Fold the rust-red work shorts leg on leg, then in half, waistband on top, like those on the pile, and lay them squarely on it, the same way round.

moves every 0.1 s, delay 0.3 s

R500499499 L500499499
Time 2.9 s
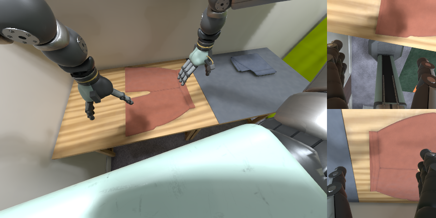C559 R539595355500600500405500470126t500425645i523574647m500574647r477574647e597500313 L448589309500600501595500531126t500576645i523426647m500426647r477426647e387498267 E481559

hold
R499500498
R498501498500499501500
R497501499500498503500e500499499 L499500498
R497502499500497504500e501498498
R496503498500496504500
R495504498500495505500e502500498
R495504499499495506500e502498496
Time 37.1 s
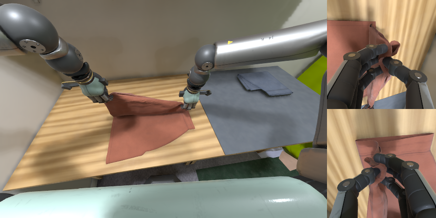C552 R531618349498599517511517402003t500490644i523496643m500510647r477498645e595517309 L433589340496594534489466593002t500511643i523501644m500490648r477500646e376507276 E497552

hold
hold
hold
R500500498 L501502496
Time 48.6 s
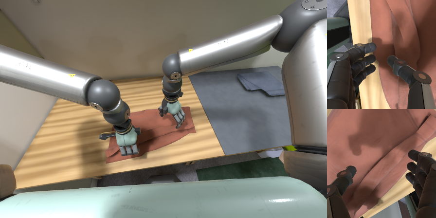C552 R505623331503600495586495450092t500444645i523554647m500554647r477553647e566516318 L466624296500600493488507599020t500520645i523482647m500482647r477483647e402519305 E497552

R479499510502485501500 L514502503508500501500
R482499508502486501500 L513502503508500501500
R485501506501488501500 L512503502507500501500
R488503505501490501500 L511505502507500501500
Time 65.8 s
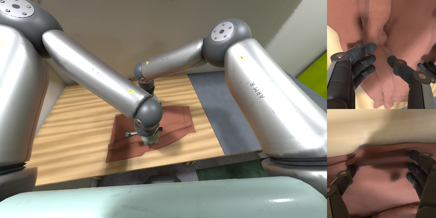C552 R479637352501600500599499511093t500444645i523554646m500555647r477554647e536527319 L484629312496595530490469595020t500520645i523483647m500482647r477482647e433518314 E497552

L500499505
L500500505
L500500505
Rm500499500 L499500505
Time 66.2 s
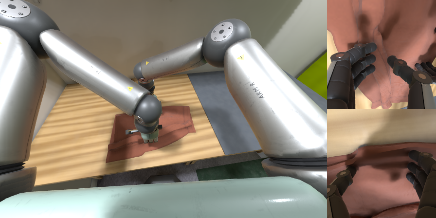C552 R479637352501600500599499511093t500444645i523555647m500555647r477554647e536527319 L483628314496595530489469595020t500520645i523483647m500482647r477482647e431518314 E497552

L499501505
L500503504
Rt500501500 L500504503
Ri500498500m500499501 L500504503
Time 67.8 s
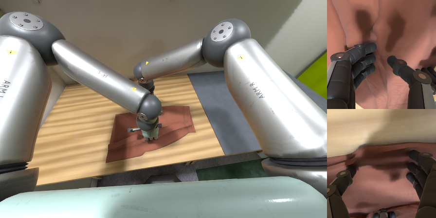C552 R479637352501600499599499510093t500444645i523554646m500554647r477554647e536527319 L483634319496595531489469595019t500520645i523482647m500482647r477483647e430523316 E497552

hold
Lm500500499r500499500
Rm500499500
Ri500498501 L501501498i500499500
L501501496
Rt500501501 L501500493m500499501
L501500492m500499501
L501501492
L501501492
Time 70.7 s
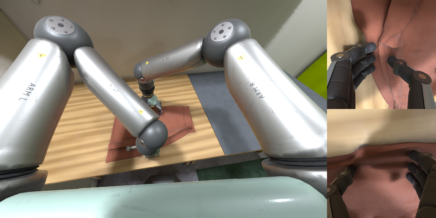C552 R479637352501600500599499510092t500444645i523554647m500554647r477554647e536527319 L485636298496595530489469595020t500520645i523481647m500482647r477482647e446525317 E497552

Lm500501500
hold
hold
Rr500499500 L500497500
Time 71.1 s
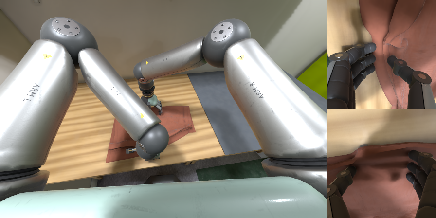C552 R479637352501600500599499510092t500444645i523554647m500554647r477554647e535527319 L485636297496595530489469595020t500520645i523482647m500482647r477482647e447525317 E497552

L500492501499500499500e491488497
L499488502497500499500m500499500e484483495
Rt500502500 L498487503496500499500
L498489503496501499500
L498490504496501499500
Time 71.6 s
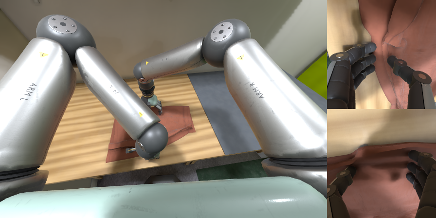C552 R479637352501600499599499510093t500444645i523554647m500554647r477554647e535527319 L485635297496595530489470595019t500520645i523482647m500483647r477482647e446523316 E497552

L497493505496500499500
Rr500498500 L494496506495500499500
L489498507494500499500
L485499508494500500500
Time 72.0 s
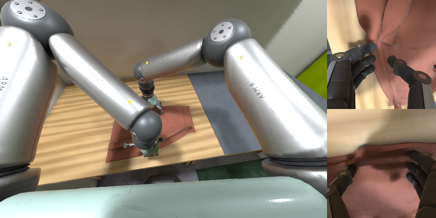C552 R479637352501600500599499510092t500444645i523554646m500554647r477554646e536527319 L484629299498597523490477597020t500520645i523482647m500482647r477482647e434518314 E497552

L482499509494500500500
L479499509494500499500
L477499509494500499500
L477499509494500499500
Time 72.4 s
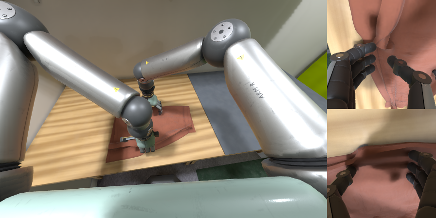C552 R479637352501600500599499510092t500444645i523554646m500554646r477554646e536527319 L479629302499599515490485598020t500520645i523482647m500482647r477482647e420519313 E497552

Ri500498501 L479499508494499499500
Rt500501501 L481499506494499500500e476501489
Ri500498501r500499501 L485500505495500500500e483500491
L489502504496500500500
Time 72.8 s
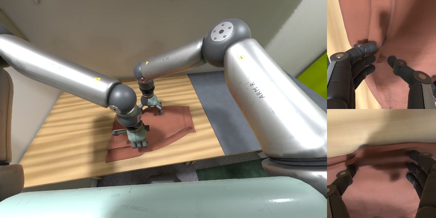C552 R479637352501600500599499510092t500444645i523554646m500554646r477554646e536527319 L469628307500600506489494599020t500520645i523482647m500482647r477482647e404521308 E497552

L491505503497500499500
R501504499 L493507503497500499500
Rt500501500 L494509502497500500500
R501503499 L495510501
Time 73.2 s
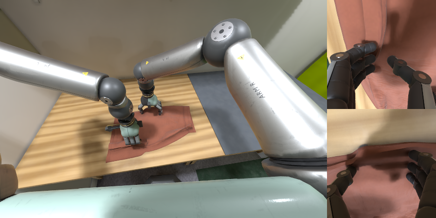C552 R479637352501600500599499511092t500444645i523554647m500554646r477554647e536527319 L463629309501600499489501599020t500520645i523482647m500482647r477482647e397522305 E497552

Ri500498500r500498500 L496510501498500500500
L497509500
Rm500498501 L498506500499500500500
Ri500498500
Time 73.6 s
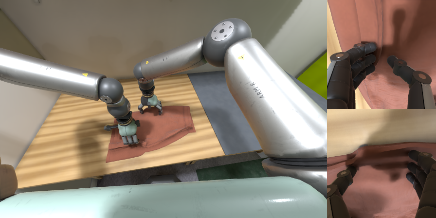C552 R479637352501600500599499511092t500444645i523554647m500554646r477554647e536526319 L460633310501600495489505599020t500520645i523482647m500482647r477482647e395526305 E497552

Lr500500499
hold
hold
Rm500499500 L501500498
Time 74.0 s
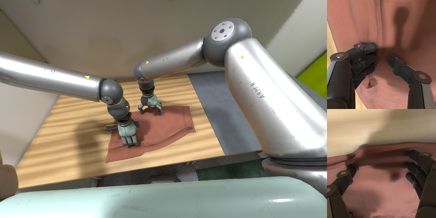C552 R479637352501600500599499511092t500444645i523554647m500554647r477554647e536526319 L459635310501600493489507599020t500520645i523482647m500482647r477482646e395527305 E497552

L501500495499500501500m500501500
Rt500501500 L500500493498500501500
Rr500499501 L500500492498500500500r500500501
Rm500499500 L501500492498500500500
L501500492m500499500
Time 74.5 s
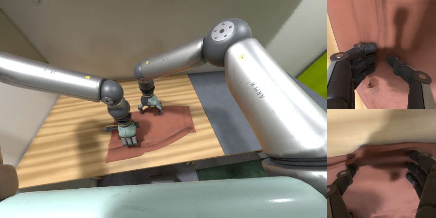C552 R479637352501600500599499511092t500444645i523554647m500554647r477554647e536526319 L459635308501600492489508599019t500520645i523482647m500483646r477482646e395527305 E497552

R501504499r500499500 L500500491498500500500
L500500491
Rm500499500 L501500491498500500500
L501500491498500500500
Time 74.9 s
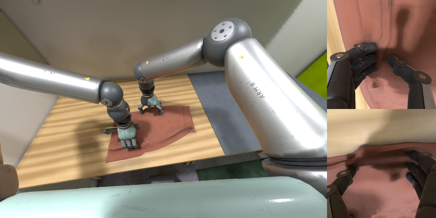C552 R479637352501600500599499511092t500444645i523554647m500554647r477554647e536526319 L459635305501599489489511599019t500520645i523482647m500483646r477482647e394528305 E497552

L501499490498500500500
L500499490498500500500
L500500490498500499500
L500500490498500499500t500499500
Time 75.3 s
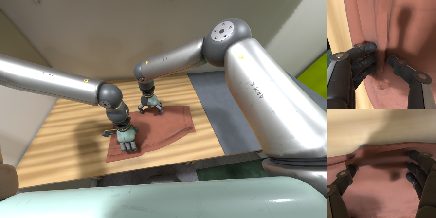C552 R479637352501600500599499511092t500444645i523554647m500554647r477554647e536526319 L459636301501599487489513598020t500520645i523482647m500482646r477482647e394528305 E497552

Rt500501500r500500499 L500500489497500500500t500498500
L501500488t500497500
Ri500499501 L501500488497500500500
R501503500r500500501 L500500487497500500500t500494499
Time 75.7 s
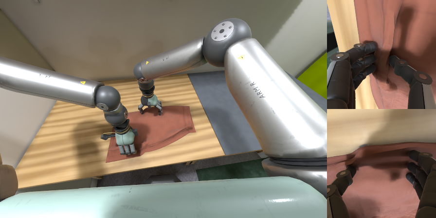C552 R479637352501600500599499511093t500444645i523554646m500554647r477554646e536526319 L458635297502599484489516598023t500523646i523482647m500482646r477482647e393529304 E497552

L499501486497500500500t500492498
Ri500498500 L499501486497500500500t500490498
L500500487497500500500t500490497
Rr500501500 L500501487496500500500t500490497
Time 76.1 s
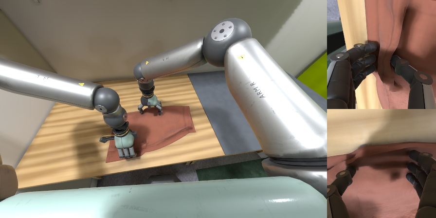C552 R479637352501600500599499511093t500444645i523554647m500554646r477554646e536526319 L458635293502598481489519598024t500524646i523482647m500482646r477482647e392529304 E497552

L500501487t500489497
L499500487497500500500t500489497
Ri500501500r500502500 L499500487497500500500
R502503501501499501500 L499501487496500501500t500488496
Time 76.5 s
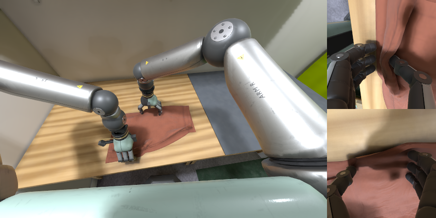C552 R479637352502600499599498510092t500444645i523553647m500554646r477553647e536526319 L458635289503598478489522597023t500523646i523482647m500482646r477482647e391530303 E497552

R502503501i500502500 L499501487
Rt500499500i500503500m500501500r500503500 L499500487497500501500t500488496
L498500487497500500500t500488496
Rr500504500 L498501487496500500500t500487496
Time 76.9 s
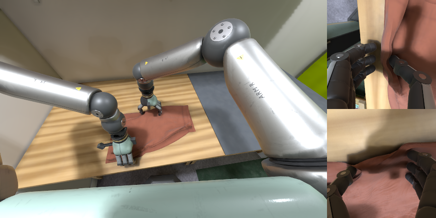C552 R479637351502600500599498510090t500445645i523552646m500553647r477553647e535526319 L459635285503597476490525596022t500522646i523482647m500482646r477482647e391531304 E497552

Ri500504500m500502500 L498501487t500487495
L498501488496499501500t500486495
Ri500505500 L498501489
Rm500503500r500504500
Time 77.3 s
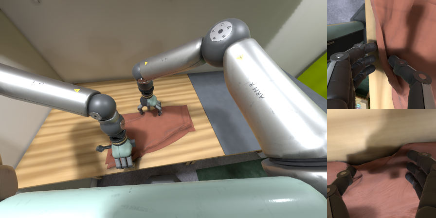C552 R479637351502600500599498510091t500444645i523552646m500553646r477553647e535526319 L459635282504596474490526596022t500522646i523482647m500482646r477482647e390532303 E497552

Ri500506500 Lt500485495
hold
Rm500503500 Lt500484494
Rr500504499 L499501495
Ri500506500m500503500 L500501497t500484494
L501500499t500484494
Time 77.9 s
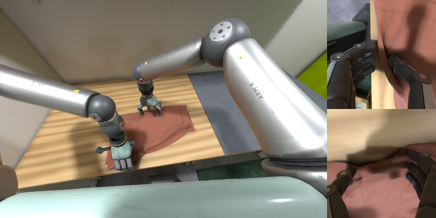C552 R479637351502600500599498510092t500444645i523553647m500553647r477554647e535526319 L458635281504596472489528595022t500522645i523482647m500482646r477482647e390532303 E497552

Rr500503500 L501499500
Ri500506500 L501499500t500486495
L502498500
Ri500506500r500501500 L502496500499500501500t500489496
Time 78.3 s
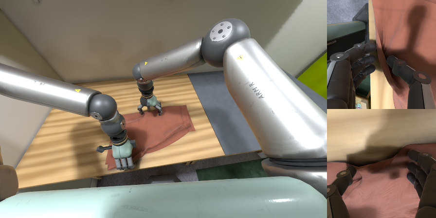C552 R479637351502600500599498510092t500444645i523553647m500554647r477556646e535526319 L459635282504596472489528595018t500518644i523482647m500482646r477482647e391532304 E497552

L501493500500500501500
Rr500500501 L501489500501500501500t500491497
Rr500499500 L501485499502500502500t500493497
Ri500506499r500499500 L501484499502500502500t500494498
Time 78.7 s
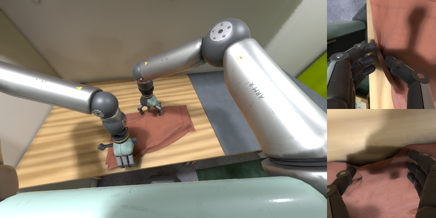C552 R479637351502600500599498510093t500444645i523554647m500554647r477556646e535526319 L460633284504596472489528595015t500515644i523482647m500482646r477482647e392531304 E497552

Rr500499500 L502485500t500495498
Rr500499500 L503489502503500501500t500495498
L506493503506500501500t500496498
Ri500503500 L511496505508500502500t500497499
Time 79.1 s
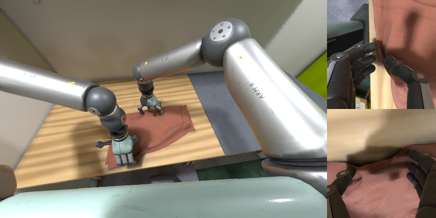C552 R479637352502600500599498510093t500444645i523556646m500555647r477555646e535526319 L461627285502597475489525596015t500515644i523482647m500482646r477482647e392526303 E497552

Ri500502500 L516498508508500502500e524490511
R502503501i500501500r500498500 L521498511509500502500t500498499
R502504501i500499500 L524498512510500502500t500499500
Rr500498501 L525499512510500501500t500501500
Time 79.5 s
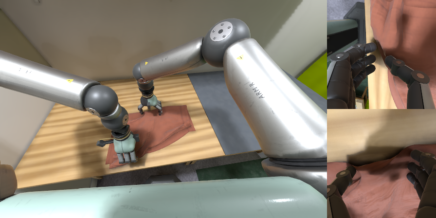C552 R479637352502600500599498511093t500444645i523558646m500555647r477555646e536527319 L465625288501599486489514598015t500515644i523482647m500482646r477482647e399522305 E497552

Ri500498500 L525499512510500501500t500503501
Ri500497500 L524499510509500501500t500504501
Ri500497501m500500501 L522500508509500501500t500504501
Rt500503501m500498501 L520501506509500501500
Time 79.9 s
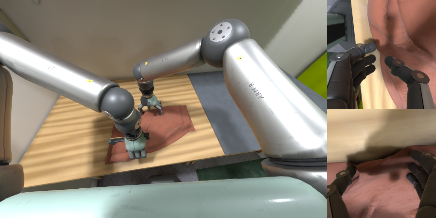C552 R479637352502600500599498511094t500444645i523558646m500555646r477555646e535527319 L475625293499600500489500599015t500515644i523482647m500482646r477482647e414519311 E497552

Rt500507501i500496501m500496501r500496501 L518502505508500501500
Rt500510501i500494501m500495501r500495501 L518503505508500501500e533495503
Rm500495500r500495500 L517503505508500501500
R501504499 L516504504507500501500
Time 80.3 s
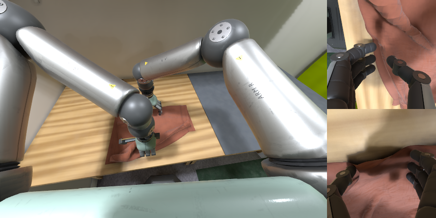C552 R479637352502600500599498511091t500445645i523557647m500554647r477554647e535527319 L484625296497599513489487599019t500519644i523482647m500482646r477482647e429517314 E497552

Rt500504500 L515505503506500500500
Rt500502500i500497500 L514505503506500500500
Rt500500499m500498500 L513504503506500501500e529496496
R500503499t500499500 L509503502505500501500e523494495
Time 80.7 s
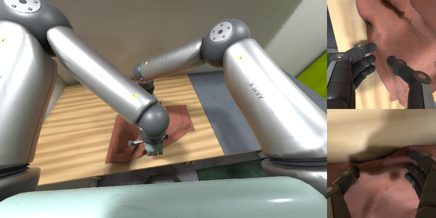C552 R479637352502600500599498511084t500450646i523554647m500552647r477552646e535527319 L491627298496597523489477597019t500519645i523482647m500482646r477482647e442517314 E497552

L504501501e509497498
R499503499t500499500
hold
R499504499i500498500r500498500
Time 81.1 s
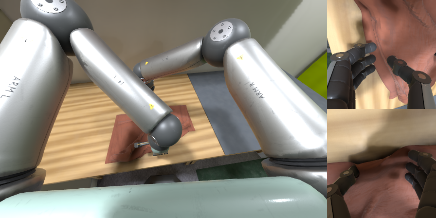C552 R479637352502600500599498511084t500450645i523553647m500551646r477551646e535526319 L494629299495596529489470595019t500519645i523482647m500482646r477482647e451515312 E497552

Rt500499500m500499500
Rr500498500
L499500499
hold
Rt500499500
hold
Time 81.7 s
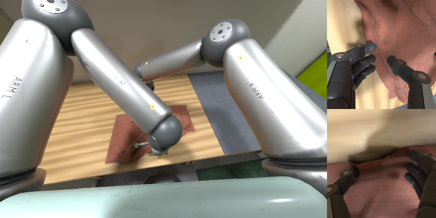C552 R479637352502600500599498511085t500449645i523554646m500551646r477552646e535527319 L494629299495596529489470595019t500519645i523482647m500482646r477482647e452515312 E497552

hold
R499499498
R499494498 L500501500
R499490498500500502500 L500503500
R498487498500500502500t500497499i500499500m500501500r500502500 L501503500
R498486497500499502500t500495499i500502500m500503500r500504500 L501503500
